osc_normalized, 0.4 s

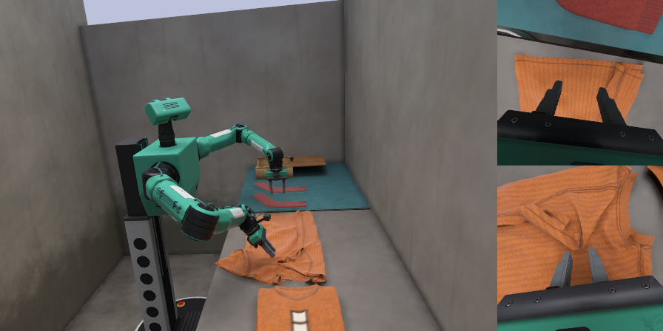R 516 -226 66, 58 -1 -82, -1 -100 0, 26. L 532 281 144, 1 0 -100, 100 0 1, 56. Base. Camera 615 -1558 840, -12 95 -28, 99 10 -8

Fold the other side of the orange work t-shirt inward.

[-0.173, -0.038, 0.117, 0.083, 0.253, -0.252, 0.38, -0.112, -0.034, -0.027, 0.000, 0.000, 0.000, -0.01, 0.000, 0.000, 0.000]
